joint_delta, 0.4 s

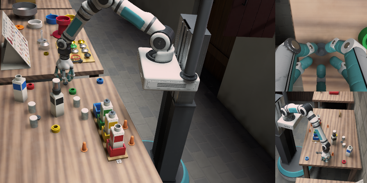R joints 22 57 90 0 32 -74, 586 -217 45, 0 0 -100, 62 78 0, 34, tips 0 -24 147, 24 -8 146, 15 20 147, -15 21 146, -24 -8 147. Torso joints 771. Base. Camera 395 1407 1093, -14 -81 -56, -99 9 11

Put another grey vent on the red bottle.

R500517493500490500486t500508500i492503500m495494500r504495500l508503500
